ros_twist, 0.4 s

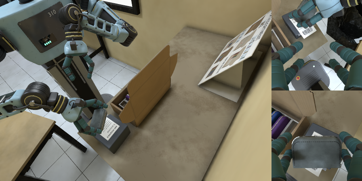R 494 -136 167, 48 40 -78, 53 -84 -10, 84, tips 19 -52 132, 19 48 133, -19 54 132, -19 -55 133. L 348 -64 262, 34 -48 -81, -54 -80 25, 47, tips 19 31 131, 19 -32 132, -19 -33 131, -19 32 132. Base. Camera 839 -195 659, -50 39 -78, 75 65 -16

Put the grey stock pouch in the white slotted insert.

right_twist: {linear: {x: -0.064, y: 0.165, z: 0.043}, angular: {x: 0.24, y: -0.42, z: 0.57}}
right_gripper: {position: 0.084}
right_thumb: {thumb_x: 0.000, thumb_y: 0.000, thumb_z: 0.000}
right_index: {index_x: 0.000, index_y: 0.000, index_z: 0.000}
right_middle: {middle_x: 0.000, middle_y: 0.000, middle_z: 0.000}
right_ring: {ring_x: 0.000, ring_y: 0.000, ring_z: 0.000}
left_twist: {linear: {x: 0.078, y: 0.150, z: 0.033}, angular: {x: -0.33, y: 0.22, z: 0.02}}
left_gripper: {position: 0.043}
left_thumb: {thumb_x: 0.000, thumb_y: 0.000, thumb_z: -0.002}
left_index: {index_x: 0.000, index_y: 0.002, index_z: 0.000}
left_middle: {middle_x: 0.000, middle_y: 0.000, middle_z: 0.000}
left_ring: {ring_x: 0.000, ring_y: -0.001, ring_z: 0.000}
cmd_vel: {linear: {x: 0.000, y: 0.000}, angular: {z: 0.000}}
